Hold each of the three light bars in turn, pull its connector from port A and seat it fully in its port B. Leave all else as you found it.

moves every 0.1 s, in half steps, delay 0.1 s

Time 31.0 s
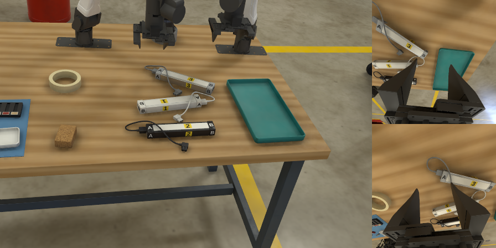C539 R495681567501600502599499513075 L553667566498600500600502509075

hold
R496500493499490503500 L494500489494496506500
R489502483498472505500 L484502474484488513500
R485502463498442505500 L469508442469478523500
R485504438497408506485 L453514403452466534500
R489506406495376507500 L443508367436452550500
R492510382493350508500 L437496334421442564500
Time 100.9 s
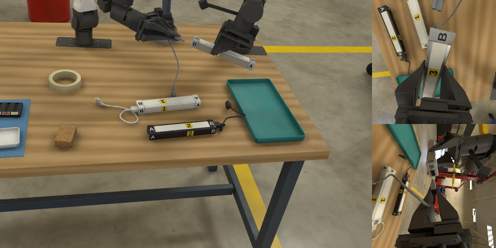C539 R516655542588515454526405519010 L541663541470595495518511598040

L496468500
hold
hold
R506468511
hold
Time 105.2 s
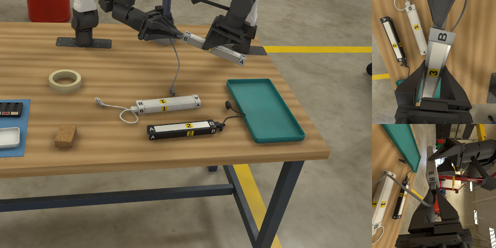C539 R518655544589515457524405517010 L533660544466594496520511597040

R529536525509490509500 L345354575493536581500
R521526518507492505500 L382392551490524557500
R511514512505494504500 L426430528491512534500
R503504505501498502500 L470468507493504513500
R498496501500500500500 L503490496495496498500
R495492498499500498500 L527504488493492488500
R494490497 L532506488494492485500
R495492498 L527504488
R501494502 L510496493494496494500
R505498504500498500500 L490486498495500503500
L487484500494502506500
R505498504
R504498503500498500500
hold
R503498501500498500514
R502500504 L492486497
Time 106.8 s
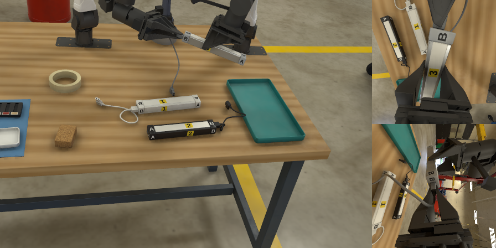C539 R518655543589515456524405517012 L534661543469595495519511598040

R498500505501496502500
R484500513501494502500
R465500523502494504500 L492486497493502504500
R435498523502498504500 L496486500491508500500
R405496514502506504500 L497488504487514498500
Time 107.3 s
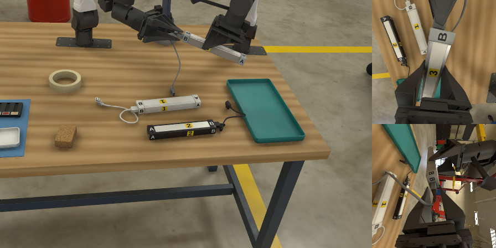C539 R515654544589515456524405517024 L534661543469595495519512598040

R380498487501520502500 L499488507481528494500
R371504462501530502500 L505488513473544492500
R392510458504528503500 L511492521466566486500
R425514465504522503500 L519498528461586482500
R464514487 L528504535456610476500
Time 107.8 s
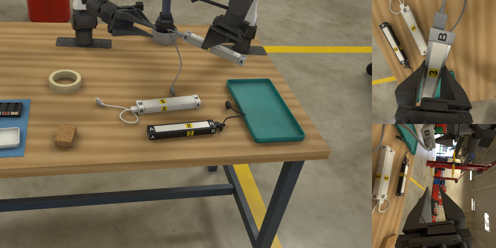C539 R494651535579513440527405514024 L535662546472596494540517590040

R486514503504500503520 L538510541453630471500
L547516543453646466500
L557520540454658463500
L566518531455664463500
L571514519459666461500
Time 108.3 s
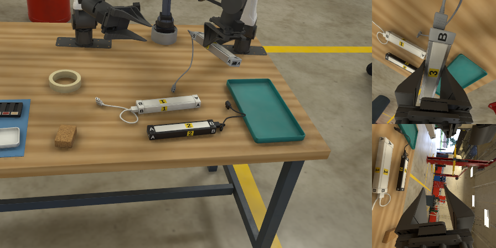C539 R493651535578513439527405514044 L541666554482598493592519534040

L574508504463668461500
L572502491465668460500
L570498479470668460500
L564494471473670458500
L557488458478668458500
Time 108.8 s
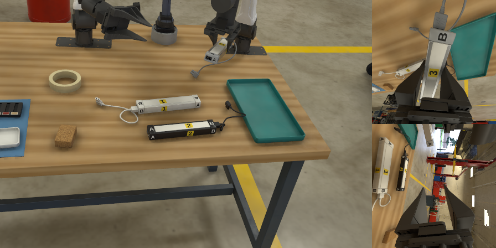C539 R493651535578513439527405514044 L552670555495599490584499446040

L550484449479668457500
L538480444484662457500
L528476442486656456500
L514474445487642459500
L501474447488624464500
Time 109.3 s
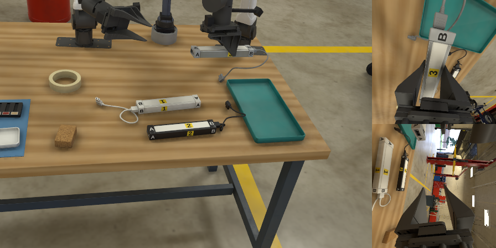C539 R493651535578513439527405514044 L558670549506599486511486402040

L485480451484598474500
L467494454482574487500
L433538463483550502500
L401584475487530518500
L383614492489514526500
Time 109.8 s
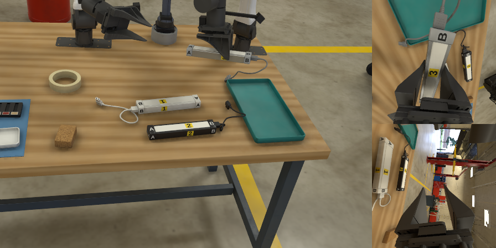C539 R493651535578513439527405514044 L552674545507598481468485406040

L375628507494506531500
L379632523500500530500
L392628535503496523500
L412612535506496515500
L433594531508496507500
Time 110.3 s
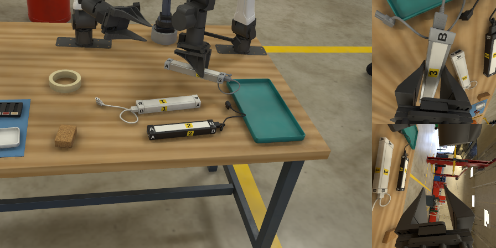C539 R493651535578513439527405514044 L535696552497599484464484408040

L450572517507498505500
L464554505
L475540500502498504500
L478530498502498504500
L482526500
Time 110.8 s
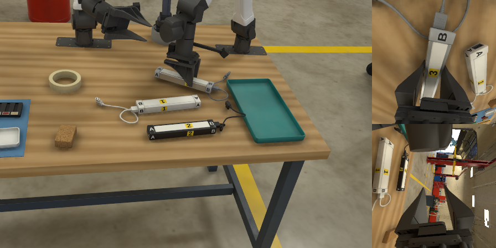C539 R493651535578513439527405514044 L531704554497599487464487408040

hold
hold
hold
hold
L486518503502498504520
R497514511504498503531 L488510504
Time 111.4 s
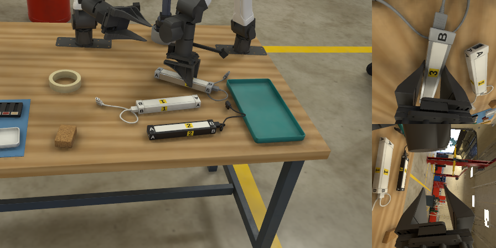C539 R493651535578513439527405514044 L530704554498599487464487408041

L492482506497500504500
L497448508494502506500
L501414511488506507500
L510378515483506507515
L522344525482506505500
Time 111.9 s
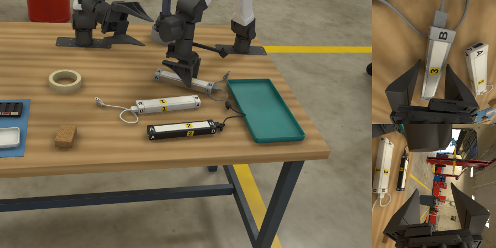C539 R493651535578513439527405514075 L530701554496599485464485408071

L535328531486504503500
L535334531488502502500
L528354528490498503500
L520400521494498501500
L511444512496498500500
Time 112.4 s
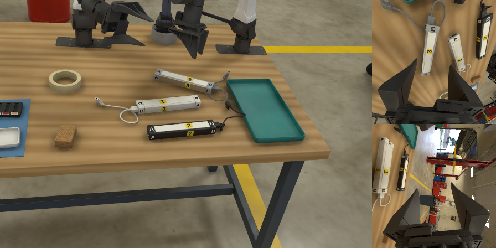C539 R493651535578513439527405514075 L532673556488596475464472411075

hold
L506486508
hold
hold
hold
